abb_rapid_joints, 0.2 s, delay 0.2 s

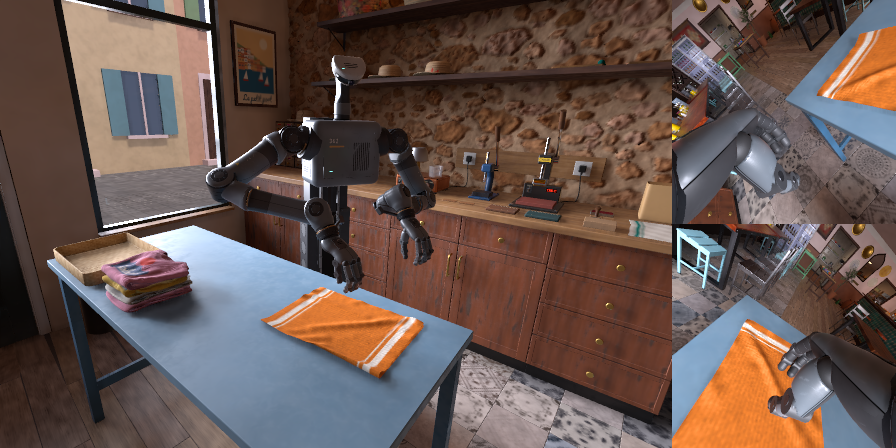R joints 17 65 -47 123 27 -51 47, 513 -184 108, 2 1 -100, 94 34 2, 40, tips 17 19 123, 26 75 125, 6 75 124, -15 75 121. L joints 6 35 -52 129 -9 -90 71, 431 99 108, 0 -1 -100, -98 -18 0, 40, tips 17 -19 123, 26 -75 124, 6 -75 125, -15 -75 121. Torso joints 728. Base. Camera 1319 -581 562, -87 39 -30, 40 92 2
T_ROB_R: MoveAbsJ [17.4,64.6,-47.3,123.2,27.3,-51.4,46.5], vmax, fine, tool0;
T_ROB_R: g_MoveTo 40.0;
T_ROB_R: Set_thumb [17.1,18.7,123.3];
T_ROB_R: Set_index [26.1,75.0,124.6];
T_ROB_R: Set_middle [5.6,75.4,124.0];
T_ROB_R: Set_ring [-15.1,75.4,120.7];
T_ROB_L: MoveAbsJ [6.3,34.9,-52.0,128.5,-8.7,-89.7,70.6], vmax, fine, tool0;
T_ROB_L: g_MoveTo 39.8;
T_ROB_L: Set_thumb [16.7,-18.6,123.5];
T_ROB_L: Set_index [26.1,-74.9,124.3];
T_ROB_L: Set_middle [5.6,-75.1,124.7];
T_ROB_L: Set_ring [-15.1,-75.4,121.1];
Set_torso [727.7];
Set_base [0.0,0.0,0.0];

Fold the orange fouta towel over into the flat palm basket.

T_ROB_R: MoveAbsJ [23.7,67.8,-49.0,112.3,43.7,-40.5,29.7], vmax, fine, tool0;
T_ROB_R: g_MoveTo 40.2;
T_ROB_R: Set_thumb [17.2,18.5,123.3];
T_ROB_R: Set_index [26.4,75.1,124.6];
T_ROB_R: Set_ring [-15.5,75.4,120.7];
T_ROB_L: MoveAbsJ [16.0,18.2,-58.4,113.3,-12.6,-96.7,76.7], vmax, fine, tool0;
T_ROB_L: g_MoveTo 40.1;
T_ROB_L: Set_thumb [16.8,-18.4,123.5];
T_ROB_L: Set_index [26.4,-74.9,124.3];
T_ROB_L: Set_middle [5.6,-75.2,124.7];
T_ROB_L: Set_ring [-15.5,-75.1,121.1];
